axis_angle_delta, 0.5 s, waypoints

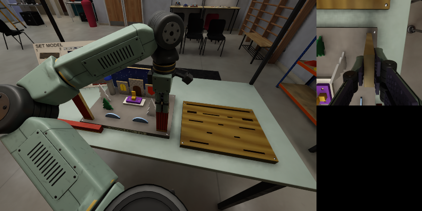R 549 -111 155, 0 0 -100, -91 42 0, 13. Base. Camera 236 -19 467, 71 -17 -69, -23 -97 0

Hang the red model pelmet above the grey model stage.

position: 0.0 0.0 0.0; rotation: -0.73 0.67 -0.13 0.1; gripper: 2.8
base: 0.0 0.0 0.0
